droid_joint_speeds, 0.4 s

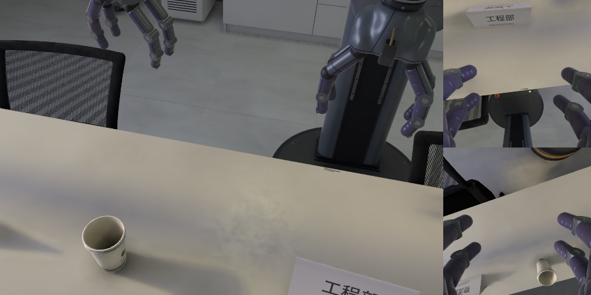R joints -4 130 -13 85 -47 85 95, 512 -541 311, -10 4 -99, 29 96 1, 116, tips 22 -70 176, 22 65 176, -22 65 176, -22 -65 176. L joints 109 14 -93 71 -76 94 -42, 612 -90 319, 7 -2 -100, -16 -99 1, 116, tips 22 70 176, 22 -65 176, -22 -65 176, -22 65 176. Torso joints 553. Camera 1202 -185 773, -69 -18 -70, -25 97 0

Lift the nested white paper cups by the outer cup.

[-0.33, 0.03, -0.04, -0.29, 0.44, 0.20, 0.74, 0.48, 0.000, 0.041, 0.002, 0.000, -0.065, -0.003, 0.000, -0.065, -0.003, 0.000, 0.065, -0.003, -0.01, 0.02, 0.05, 0.21, -0.16, -0.23, -0.35, 0.38, 0.000, -0.022, 0.003, 0.000, 0.038, 0.000, 0.000, 0.038, 0.000, 0.000, -0.038, 0.000, 0.000]
